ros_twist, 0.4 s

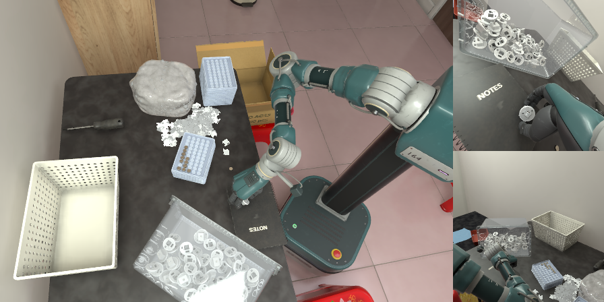R 360 -334 28, -3 2 -100, 89 -45 -3, 33, tips 15 23 124, 24 71 125, 7 71 125, -10 40 66, -22 39 60. Camera 731 -259 949, -45 -21 -87, -56 82 10

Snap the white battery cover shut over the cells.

twist: {linear: {x: 0.002, y: 0.001, z: -0.001}, angular: {x: -0.07, y: -0.11, z: 0.00}}
gripper: {position: 0.034}
thumb: {thumb_x: 0.000, thumb_y: 0.000, thumb_z: 0.000}
index: {index_x: 0.000, index_y: 0.000, index_z: 0.000}
middle: {middle_x: -0.003, middle_y: 0.002, middle_z: 0.002}
ring: {ring_x: 0.000, ring_y: 0.000, ring_z: 0.000}
little: {little_x: 0.000, little_y: 0.000, little_z: 0.000}
